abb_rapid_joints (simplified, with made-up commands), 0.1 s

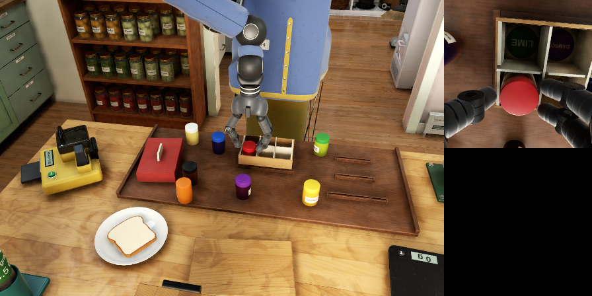R joints 127 21 -117 123 -61 17 96, 620 -11 952, 9 2 -100, -6 100 1, 48, tips 0 -36 177, 15 35 178, -15 35 178. Torso joints 565. Base. Camera 1587 163 1714, -76 -21 -62, -24 97 -3
MoveAbsJ [127.0,21.1,-116.8,123.2,-61.2,17.0,96.0], v10, fine, tool0;
g_MoveTo 48.4;
Set_thumb [0.0,-36.1,176.7];
Set_index [15.2,34.9,178.1];
Set_middle [-15.2,34.6,178.3];
Set_torso [565.3];
Set_base [0.0,0.0,0.0];

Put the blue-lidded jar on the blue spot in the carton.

MoveAbsJ [127.6,21.3,-116.3,123.0,-61.6,18.0,95.8], v40, fine, tool0;
g_MoveTo 48.6;
Set_thumb [0.0,-36.2,176.6];
Set_index [15.2,35.3,178.1];
Set_middle [-15.2,34.8,178.2];
